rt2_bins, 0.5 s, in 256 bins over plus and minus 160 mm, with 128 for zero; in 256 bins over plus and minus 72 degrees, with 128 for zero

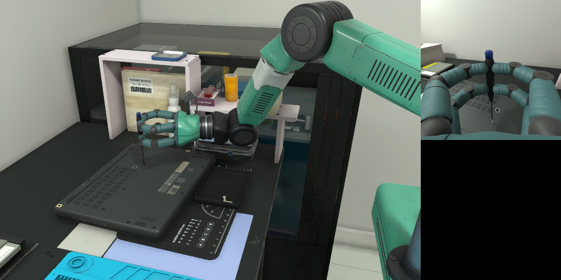R 280 698 919, -31 95 0, 95 31 0, 5, tips 18 -11 130, 18 10 130, -18 10 129, -18 -11 130. Camera -444 314 1280, 87 24 -44, 27 -96 0

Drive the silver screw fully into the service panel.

0 128 128 120 128 128 127 255 128 128 128 128 128 128 128 128 128 128 128 128
